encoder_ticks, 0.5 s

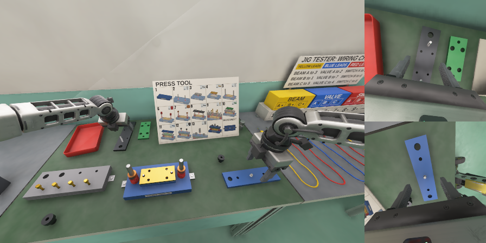R joints 93 74 -107 125 -97 78 -41, 341 -297 74, 0 0 -100, -100 -3 0, 74. L joints 89 35 -110 69 80 -50 -142, 630 242 50, 42 -2 -91, -5 -100 0, 74. Torso joints 342. Base. Camera 126 -9 477, 78 -8 -62, -10 -99 0
3109,2893,827,3467,939,2934,1583,74,3057,2447,799,2833,2962,1479,436,74,342,0,0,2048

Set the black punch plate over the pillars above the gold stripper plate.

3109,2893,827,3467,939,2934,1583,74,3027,2434,798,2814,2946,1504,445,74,342,0,0,2048
